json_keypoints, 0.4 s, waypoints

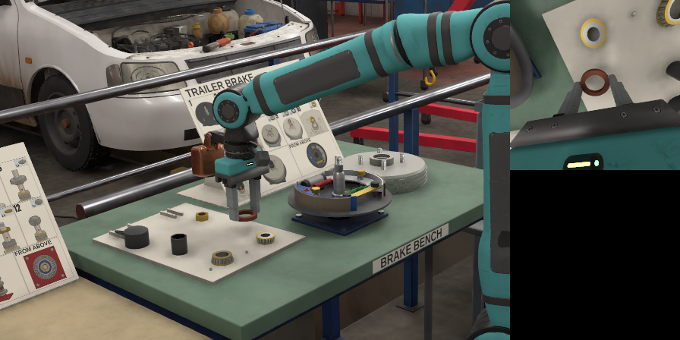R 598 51 854, 0 0 -100, 25 97 0, 50. Camera -313 1446 1466, 51 -81 -30, -85 -52 -5
{"arm": {"points": [598.3, 51.6, 974.0, 589.4, 17.6, 854.1, 606.7, 85.4, 854.0]}}

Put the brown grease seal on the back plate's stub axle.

{"arm": {"points": [570.6, 19.1, 1077.7, 562.2, -12.6, 957.8, 578.3, 50.6, 957.6]}}
